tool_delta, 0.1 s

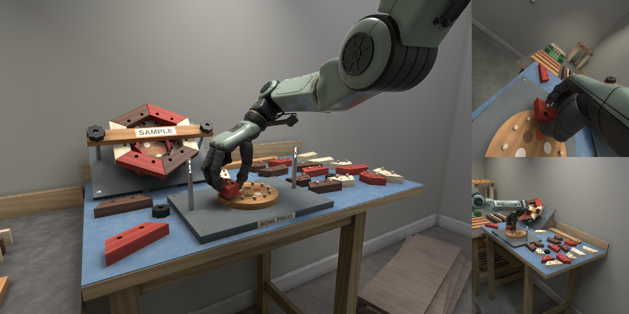R -21 210 634, -11 99 -6, -88 -13 -45, 36, tips 20 28 148, 31 83 150, 8 84 149, -14 51 67. Base. Camera 281, 0 22 98, 100 1 0

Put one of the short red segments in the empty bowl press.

R499498506500500500485t504538486i497479494m499482493r500500500 B500500500
